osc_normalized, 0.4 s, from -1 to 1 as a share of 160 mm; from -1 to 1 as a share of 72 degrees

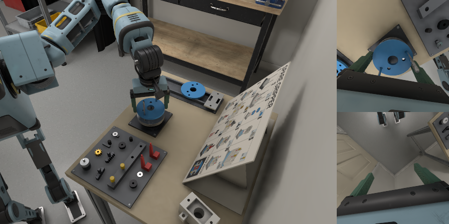R 429 -54 1186, 0 0 -100, 0 100 0, 110. L 237 558 924, 0 0 -100, -32 -95 0, 103. Base. Camera 784 299 1554, -58 35 -74, 50 87 3

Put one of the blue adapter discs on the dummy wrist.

[0.000, 0.000, 0.000, 0.000, 0.000, 0.000, -1.00, 0.002, 0.001, -0.007, 0.000, 0.000, 0.000, -0.69, 0.000, 0.000, 0.000]
